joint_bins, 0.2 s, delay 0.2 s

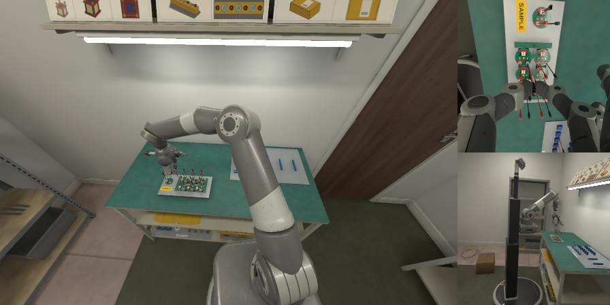R joints -9 49 47 83 -66 74 57, 584 384 224, 12 -3 -99, 97 -20 12, 0, tips 0 -13 175, 30 95 176, 0 10 178, -30 102 174. Torso joints 825. Base. Head -7 46. Camera 20 147 896, 69 -9 -72, -12 -99 0

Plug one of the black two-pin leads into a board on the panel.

126 135 124 128 127 121 132 0 128 128 128 128 128 128 128 128 128 128 128 128 128 128 128 128 128 128
